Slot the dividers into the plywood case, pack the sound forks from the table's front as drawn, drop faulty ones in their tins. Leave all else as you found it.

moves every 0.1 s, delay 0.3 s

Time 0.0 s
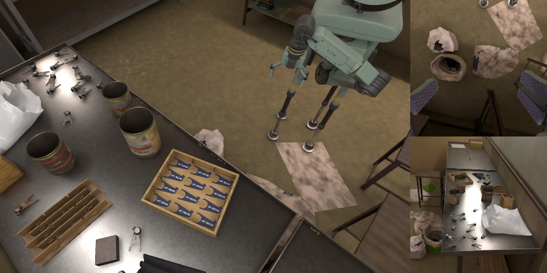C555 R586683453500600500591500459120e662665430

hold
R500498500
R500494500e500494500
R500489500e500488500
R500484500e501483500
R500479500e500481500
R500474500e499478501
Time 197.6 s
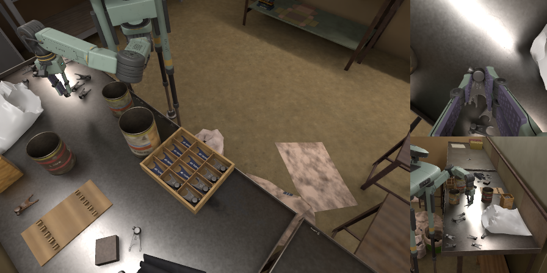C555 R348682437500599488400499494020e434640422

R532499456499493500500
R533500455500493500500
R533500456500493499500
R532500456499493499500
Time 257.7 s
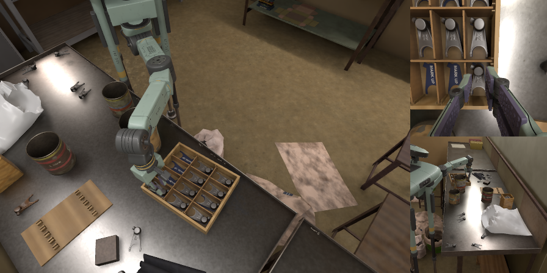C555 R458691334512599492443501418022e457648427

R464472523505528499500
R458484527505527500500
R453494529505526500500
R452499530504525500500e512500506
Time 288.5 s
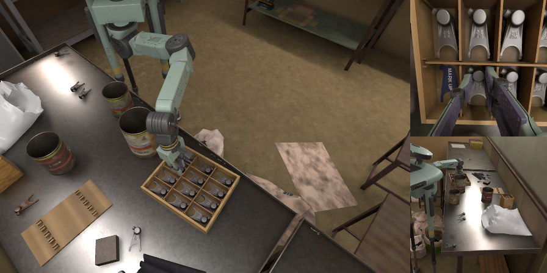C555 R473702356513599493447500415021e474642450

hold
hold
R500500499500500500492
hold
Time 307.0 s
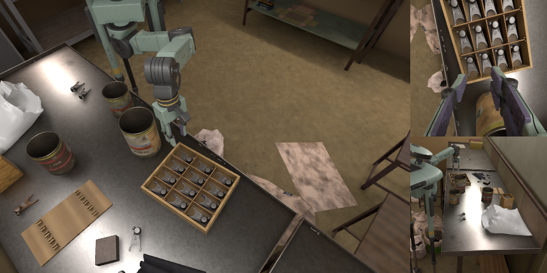C555 R471661364506599488424497435044e474635455

R446501482498511501500
R446501483498511501500
R448501483498510501500
R448500482498511501500
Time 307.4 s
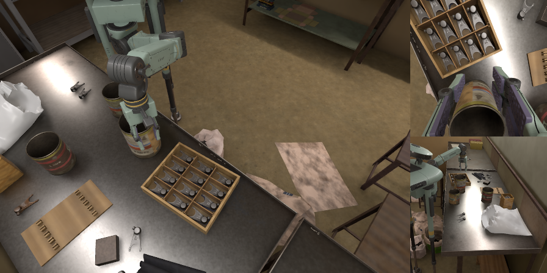C555 R449658357503599485414494450045e467635446

R447500482498511501500
R447500483498511501500
R448500483498510501500
R447500483497511500500
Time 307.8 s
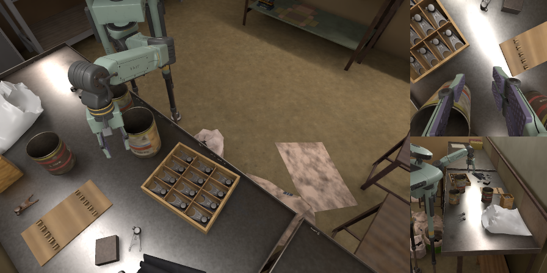C555 R423658349498598482406492467045e454634435

R447500483497511500500
R446500482497511500500
R447500482497510500500
R447500483497510501500
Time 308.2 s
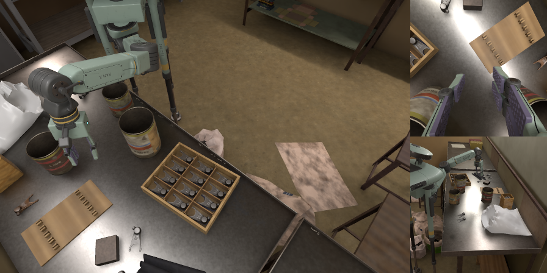C555 R403658342495598480402491480045e443634429

R448500483496511500500
R448500483496511500500
R446501483496511500500
R449506486496511500500
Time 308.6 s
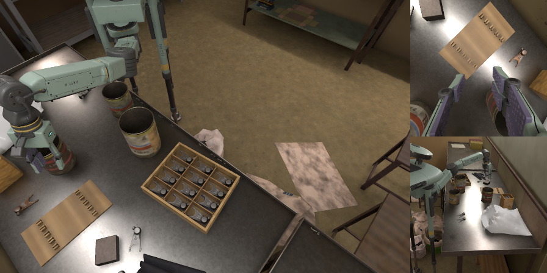C555 R379658335491597478401490497045e423634422

R451514490496512500500
R460527489495512499500
R467539487495512499500
R475547487496511500500
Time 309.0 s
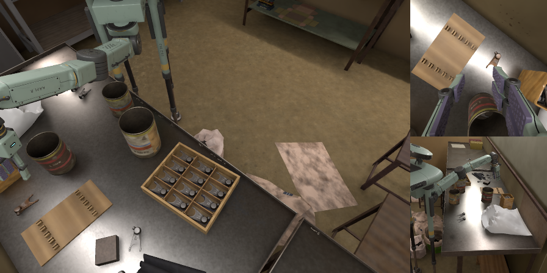C555 R356659329487596475401490514045e398635420

R483549488496510500500
R489545492496509500500
R493536496497507500500
R496523498498505500500
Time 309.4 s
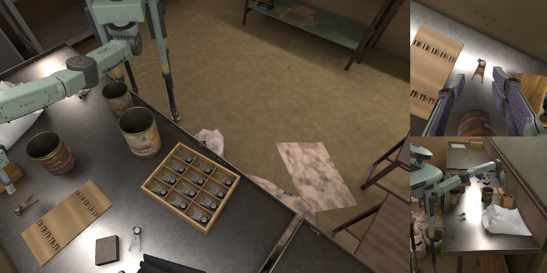C555 R341674324484595472405493532045e390643418

R498512499
R500504500
R500502500
hold
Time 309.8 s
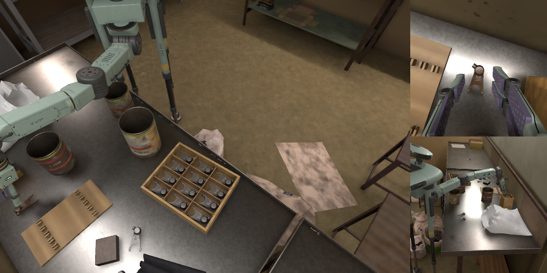C555 R337690322481593470410495542045e395652415

hold
hold
R500500500500501500500
Re501491502
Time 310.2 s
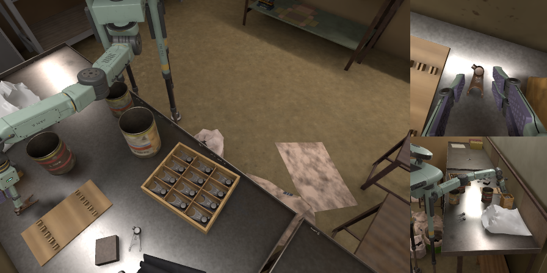C555 R337692321481593470410495543045e396652415

Re500486503
Re500486504
Re499488504
R500499500e498488504
Re497488504
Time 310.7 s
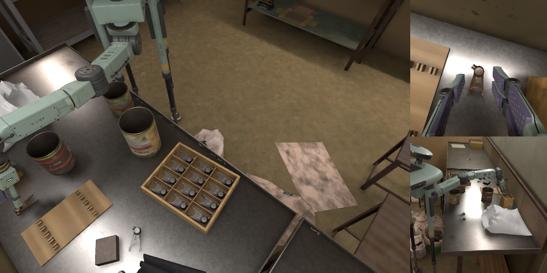C555 R337692321481593470410495544045e396649416

Re496489504
Re496490504
hold
hold
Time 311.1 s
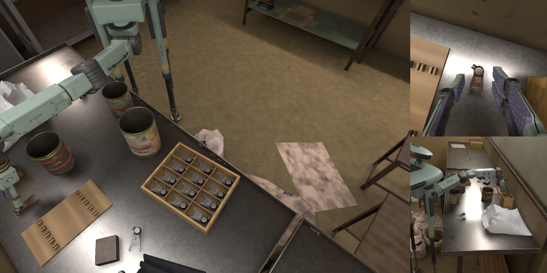C555 R337691321481593470410495543045e395644417

hold
R500505499
R499511499
R498515498
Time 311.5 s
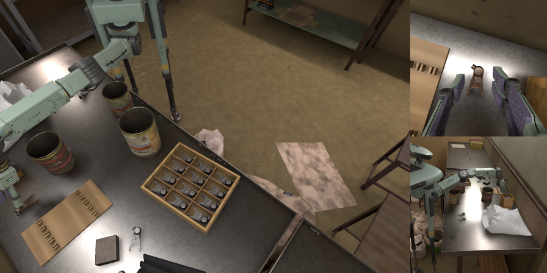C555 R337691322480593470410495544045e394642418

R498517498
R498516498
R499514498
R499513498
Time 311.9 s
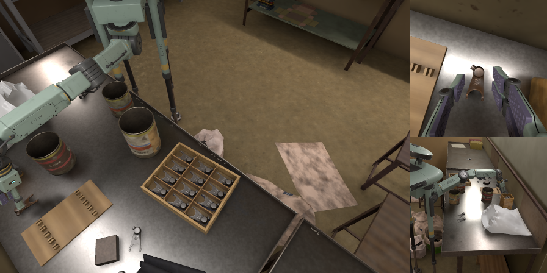C555 R336696321480593470410495543045e394643418

R499512499
R499509499
R499505499
R500502499
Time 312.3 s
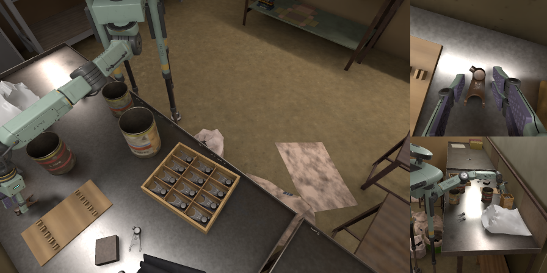C555 R336703320481593470410495544045e393647417

R500501500
hold
R500500500500500500463
R500500500
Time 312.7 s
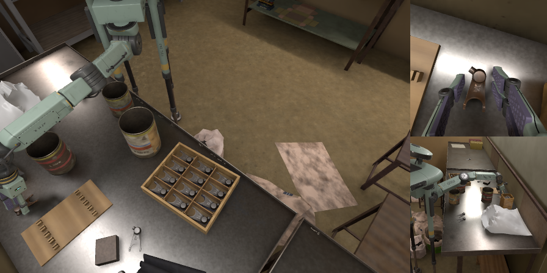C555 R335705320480593470410495543045e393648416

hold
hold
hold
hold
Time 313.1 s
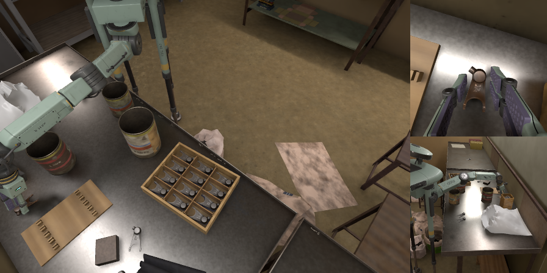C555 R335705320480593470410495544034e393648416

hold
hold
hold
hold
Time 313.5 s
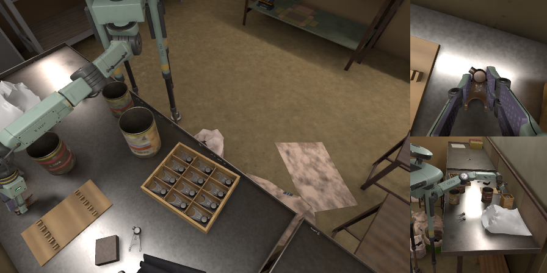C555 R335705320480593470410495543025e393648416

R500494500
R500489500
R500482500
R500478500
R503474502500498500500
R507471504500497500500
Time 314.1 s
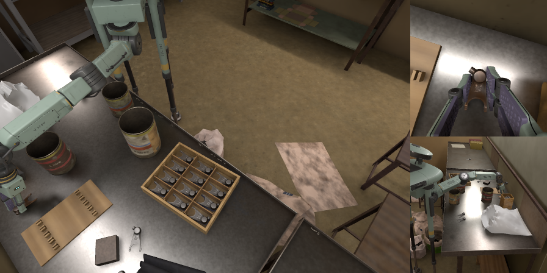C555 R335703320480593470410495543025e393647417

R513464507501496500500
R517458511501495500500
R522457516501495500500
R527460520502495500500e535476509
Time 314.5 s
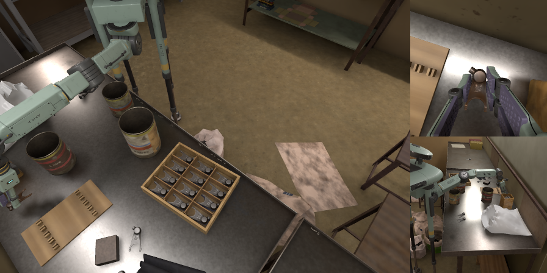C555 R337692321481593469409495541025e393643418

R530465524502495500500e543483508
R532470527502495500500e547487510
R534477532501495500500e552492511
R535485535501495500500e554499512
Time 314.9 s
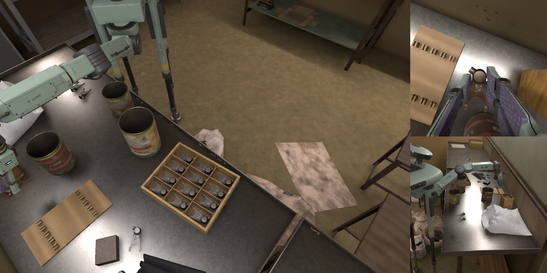C555 R346674327483594469406495534025e404631422

R536492538502495500500e555506512
R535497540502495500500e552515510
R533501541502495500500e548522510
R531502542502495500500e543525510
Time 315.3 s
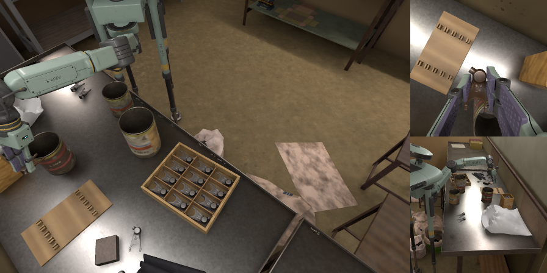C555 R360663340486594468404495527025e426627426

R529502544502494499500e540517516
R525502545502494499500e535506521
R521503548501495500500
R519505550502495500500
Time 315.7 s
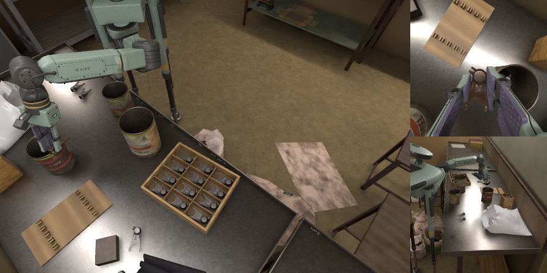C555 R375663358488594469402494519025e448635432

R517506550502495500500
R515505551502495500500
R514505550502495500500
R514505551502495500500
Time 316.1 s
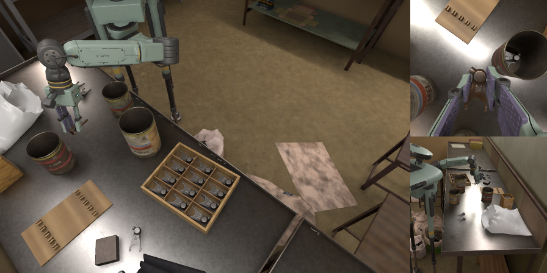C555 R385664379492594468401495511025e463636442

R514505551501495500500e521504527
R514505550501495501500
R514505550502495501500e519500534
R513504548502495500500e517497535
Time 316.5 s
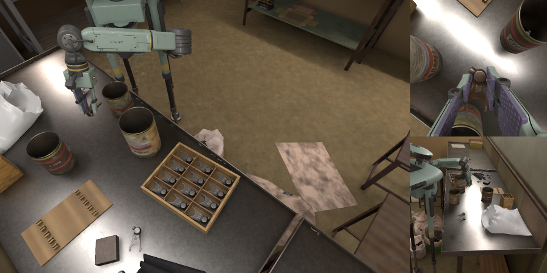C555 R392666401494595468400495503025e474635455

R511504542501496500500
R509503533501497500500
R506502521502498500500
R503501512
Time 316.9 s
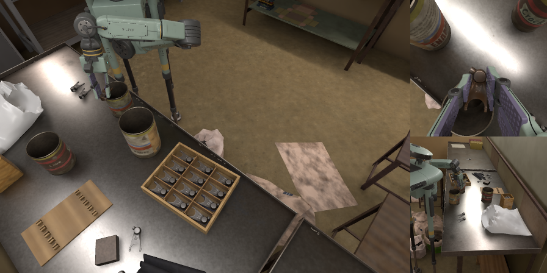C555 R398668422497595468400495496025e482636469

R501500504
hold
hold
hold
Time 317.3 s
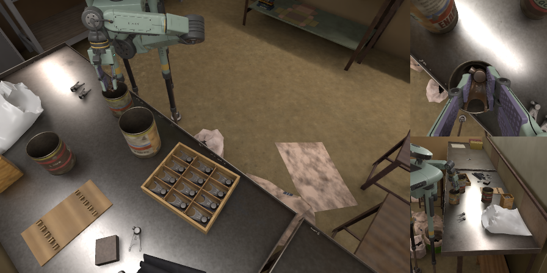C555 R401669432498595469400496493025e485637476

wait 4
R501506500501500500500
R503513500502500500500
R503520500503500500500
R501525500503500500500
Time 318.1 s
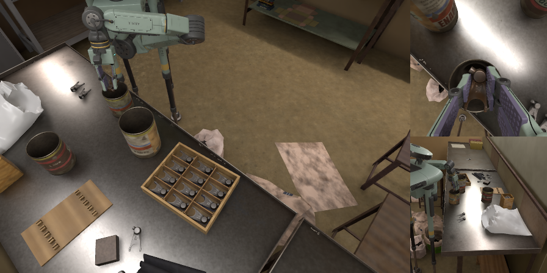C555 R401669433498595469400495493025e486637476

R500527500503500500500
R500525500
R500516500501500500500
R500509500
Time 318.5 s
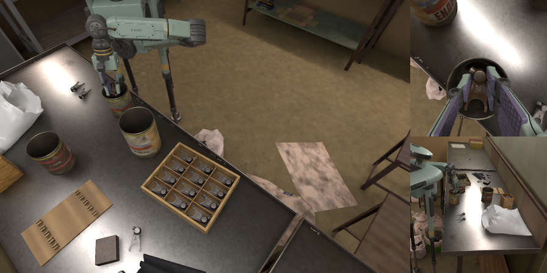C555 R402677432498596473400496492025e487640475

hold
hold
hold
R500500500501500500510
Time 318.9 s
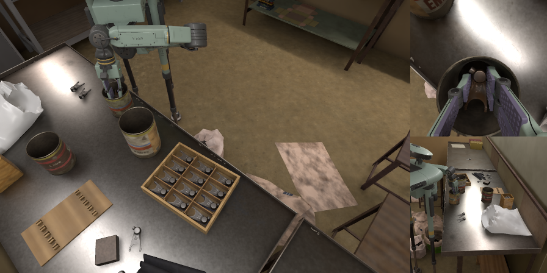C555 R402686432498597475400496492025e488643475

R500500500501500500508
hold
hold
hold
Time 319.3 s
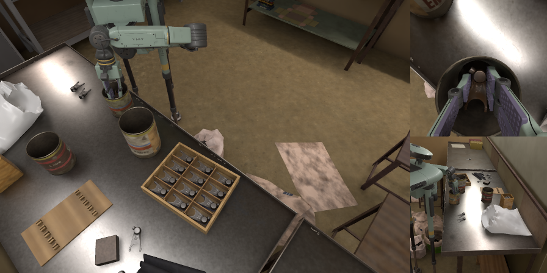C555 R402686432498597476400496492025e488643475

hold
hold
hold
hold
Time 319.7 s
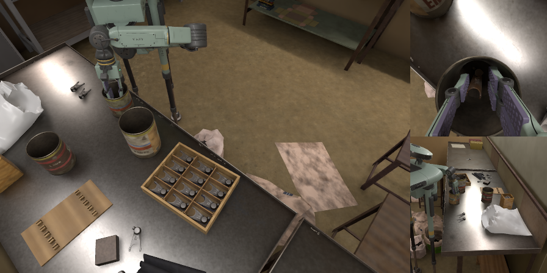C555 R402686432498597476400496492033e488643475

hold
R500495500
R500488500
R500481500
R500477500
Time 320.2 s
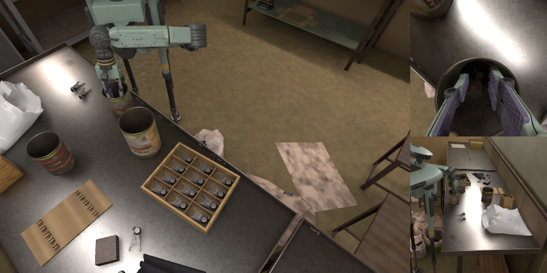C555 R402685432498597476400496492033e488643475

R500472500
R498472501e494488497
R488480505501500500500e490485490
R477488510502500499500
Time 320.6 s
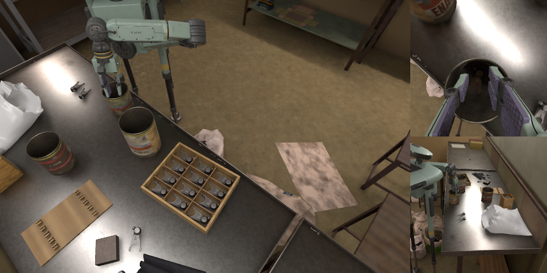C555 R402677433498597476400496492033e487640475

R466492515504501499500
R457492519505501500513e470472470
R454494521505501500500e465482458
R455500520505502500500e461495448
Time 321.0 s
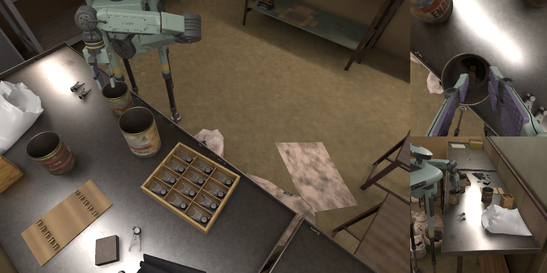C555 R395669436499598478400497492033e482633472

R459515518506502500500e462505448
R463529517506501500500e463513451
R465536516505501500500e462519453
R465536516505502500500e461518459
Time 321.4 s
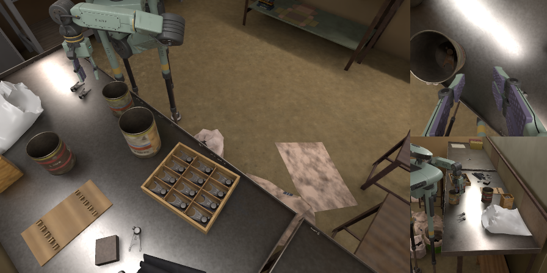C555 R376667444499599485400499495046e467624454

R465535516505502501500e459521462
R467533515505501501500e459522467
R472529513504501501500e465515477
R478523510503501500500
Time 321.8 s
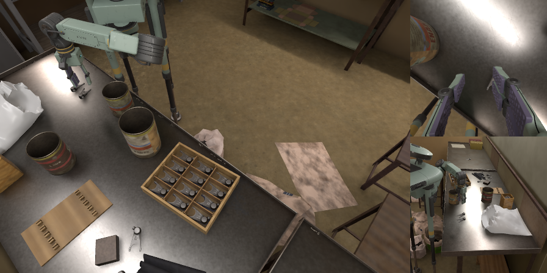C555 R360683452500600494400500496046e449630435

R486513506502501501500
R492507503
hold
hold
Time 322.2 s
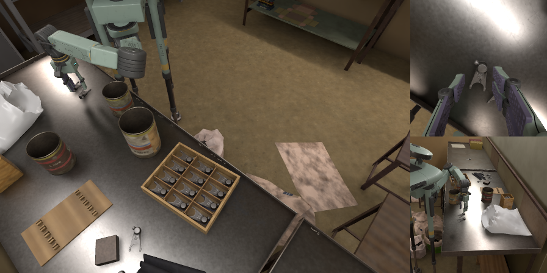C555 R349694457501600499400501498046e434636424

hold
R501506500
R501512500500501500500
R501516500
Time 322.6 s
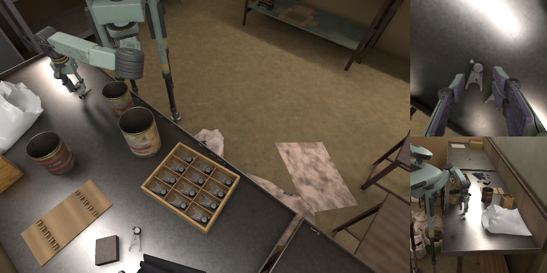C555 R348695457500600500400500498046e432636423

R501518500500501500500
R501517500
R500513500
R500509500
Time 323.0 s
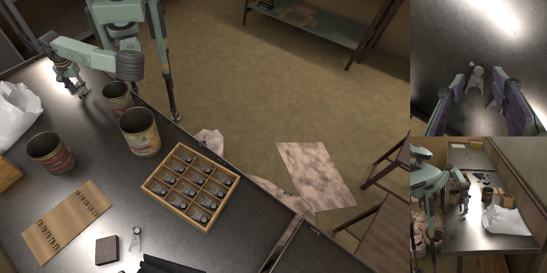C555 R348701458500600500400500499046e432638423

R500506500
hold
hold
R500500500500500500464
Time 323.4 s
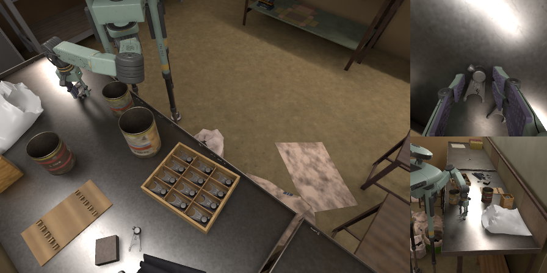C555 R348706458500600500400500500046e432640422

hold
hold
hold
hold
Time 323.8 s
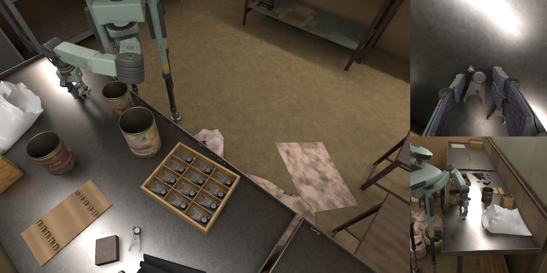C555 R348706457500600500400500500042e432640422

hold
hold
hold
hold
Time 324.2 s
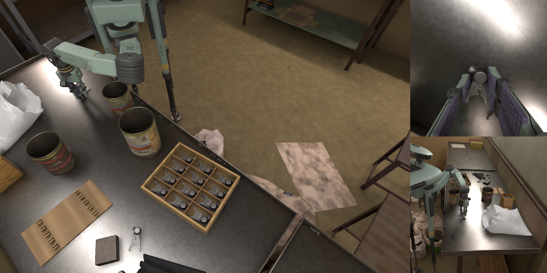C555 R348706457500600500400500500027e432640422

hold
R500495500
R500489500
R500483500e501497502
R500480498
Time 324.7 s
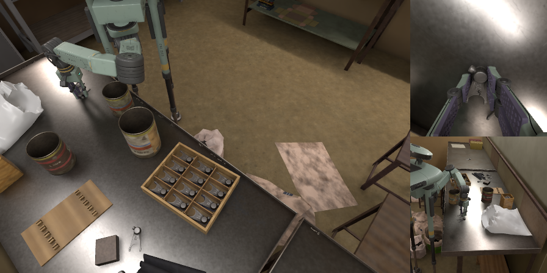C555 R348706458500600500400500500026e432640422

R501480488500496500500
R503481476500491500500
R504479464500487499500
R504475456500485500500
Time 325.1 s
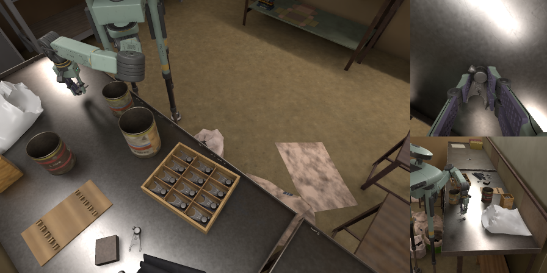C555 R348699457499600500400499499026e432639423

R505473454500484500500e512495507
R505472451500484500500e508494506
R505473451499484500500e503491506
R505473453499484499500e500489505
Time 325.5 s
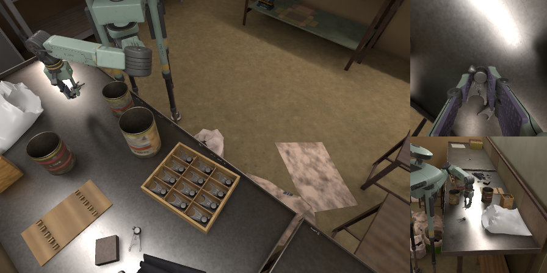C555 R350689440499600500402500479026e439636426

R505472452499483499500e496488504
R505473452499483500500
R504475452499484500500
R504477450499483500500
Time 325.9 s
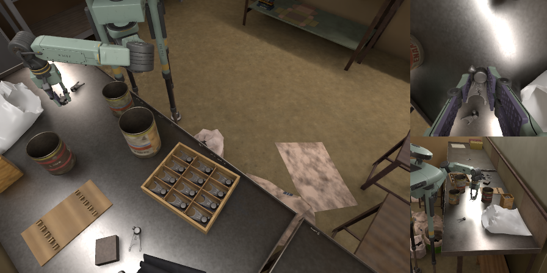C555 R352677419500600501410500456026e441633428

R505486448499483500500
R505494447499484500500
R505500445499483499500
R505505448499484499500
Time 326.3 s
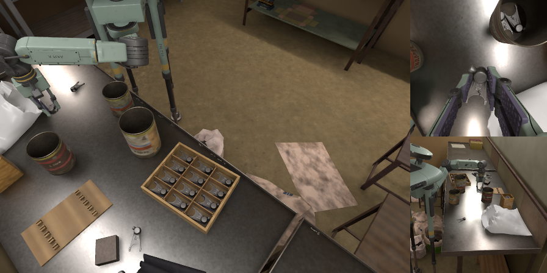C555 R354666398500600501424500435026e437628429

R504507455499487500500
R503507464499489500500
R501505477498493500500
R500503487498496500500
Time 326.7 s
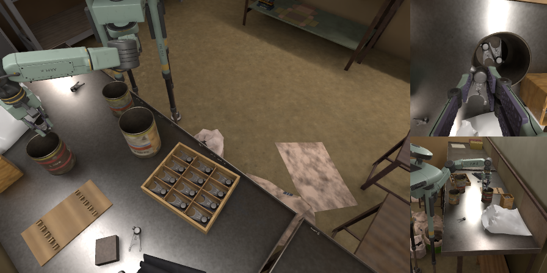C555 R357667375500600501442501418026e428628426

R500501495
R499500499500500500500
R499500500
hold
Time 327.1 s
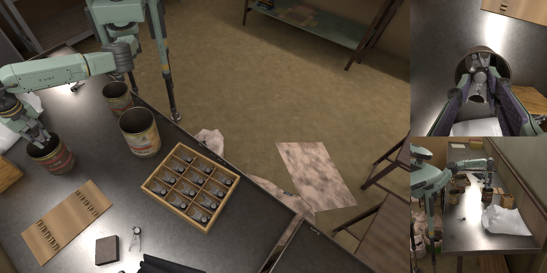C555 R357668366500600500451500413026e423630424

R500501500
R499506500
R499511499
R500518499
R500522500e506513495
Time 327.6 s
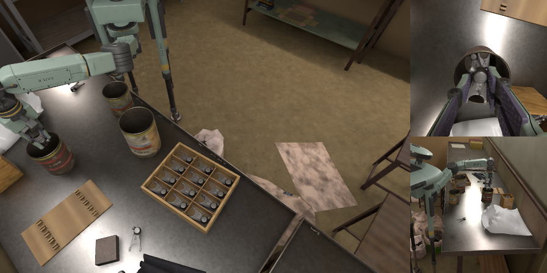C555 R357668366500600500450500413026e423630424

R500523500
R500523500
R500522500
R500519500
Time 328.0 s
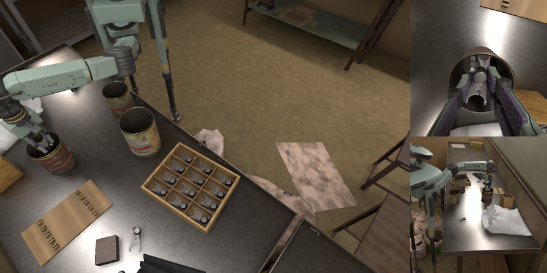C555 R357676365500600500450500413026e425634422

R500514500
R500507500
hold
R500500500
